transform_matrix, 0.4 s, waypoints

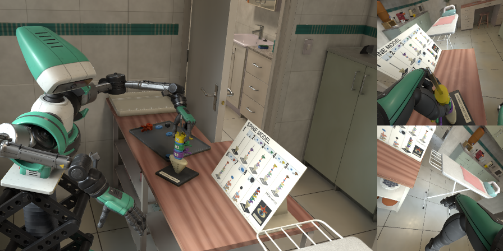R 370 -456 227, 0 0 -100, 100 0 0, 96, tips 15 -12 123, 21 106 124, 4 106 125, -13 107 122, -28 104 102. L 538 194 198, -23 -29 -93, -79 62 0, 31, tips 15 -16 124, 15 -78 125, 6 -45 63, -10 -43 56, -22 -42 51. Base. Camera 495 -1347 958, 5 91 -41, 100 -2 7
right matrix: 0.001 1.000 0.000 0.370 1.000 -0.001 0.000 -0.456 0.000 0.000 -1.000 0.227; gripper: 0.096; thumb: 0.015 -0.012 0.123; index: 0.021 0.106 0.124; middle: 0.004 0.106 0.125; ring: -0.013 0.107 0.122; little: -0.028 0.104 0.102
left matrix: -0.572 -0.787 -0.232 0.538 -0.732 0.617 -0.290 0.194 0.372 0.004 -0.928 0.198; gripper: 0.031; thumb: 0.015 -0.016 0.124; index: 0.015 -0.078 0.125; middle: 0.006 -0.045 0.063; ring: -0.010 -0.043 0.056; little: -0.022 -0.042 0.051
base: 0.000 0.000 0.000

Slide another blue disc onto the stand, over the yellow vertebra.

left matrix: -0.571 -0.787 -0.232 0.538 -0.732 0.617 -0.291 0.194 0.372 0.004 -0.928 0.199; gripper: 0.040; thumb: 0.015 -0.008 0.124; index: 0.015 -0.083 0.125; middle: 0.006 -0.045 0.069; ring: -0.010 -0.042 0.061; little: -0.022 -0.041 0.055
